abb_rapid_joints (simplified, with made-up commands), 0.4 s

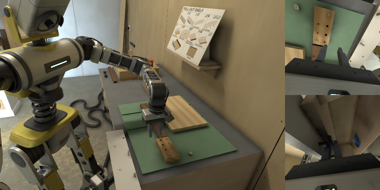R joints 43 35 -114 77 51 51 87, 353 -26 791, 36 93 0, 0 0 -100, 11. L joints 65 33 -75 95 70 -93 9, 451 128 914, 0 0 -100, -77 -63 0, 34. Torso joints 465. Base. Camera 615 -460 1431, -32 82 -48, 93 37 2
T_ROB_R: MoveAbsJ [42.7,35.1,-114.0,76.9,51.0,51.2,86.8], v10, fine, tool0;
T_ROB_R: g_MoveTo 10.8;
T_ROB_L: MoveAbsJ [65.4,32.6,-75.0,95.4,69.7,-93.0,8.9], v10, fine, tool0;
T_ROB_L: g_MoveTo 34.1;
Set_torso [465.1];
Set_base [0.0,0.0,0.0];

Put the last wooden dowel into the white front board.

T_ROB_R: MoveAbsJ [42.6,35.0,-114.0,76.8,51.0,51.4,86.8], v10, fine, tool0;
T_ROB_R: g_MoveTo 0.0;
T_ROB_L: MoveAbsJ [66.0,33.8,-74.3,90.9,70.2,-92.2,3.4], v80, fine, tool0;
